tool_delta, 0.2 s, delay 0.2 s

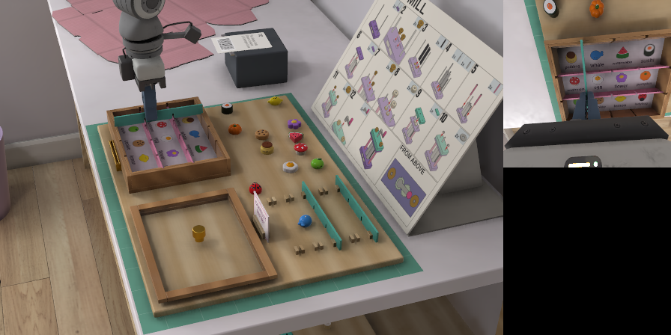R -190 729 1270, 1 100 0, 30 0 -96, 2. Base. Camera 795, -1 56 83, 100 1 0

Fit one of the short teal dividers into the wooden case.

R500500482500500500498 B500500500
